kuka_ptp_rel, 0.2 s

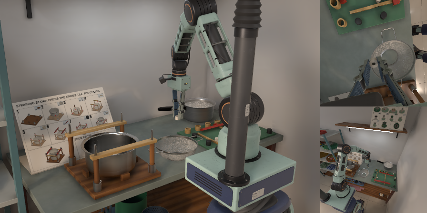R joints -5 30 -25 102 16 51 61, 504 -124 1023, 0 0 -100, -100 -3 0, 21. Torso joints 425. Base. Camera -656 798 1551, 77 -55 -32, -58 -82 1

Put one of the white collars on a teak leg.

PTP_REL {A1 -5.49, A2 -1.50, A3 0.16, A4 -0.21, A5 -1.12, A6 1.39, A7 6.36}
GRIP(0.0)
